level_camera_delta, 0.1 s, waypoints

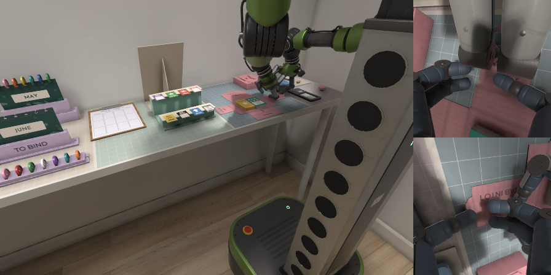R 336 386 955, -29 95 -14, -85 -33 -41, 13, tips 0 -15 129, 12 15 131, -12 15 131. L 277 387 956, 24 79 56, 52 38 -77, 26, tips 0 22 129, 12 -21 131, -12 -21 131. Base. Camera 1199, -2 55 84, 100 3 0

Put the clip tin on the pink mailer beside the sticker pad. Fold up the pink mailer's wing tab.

R500498500496500509501t500500500i500500500m500500500 L501509499500500501517t500516506i500500501m500500500 B500500500
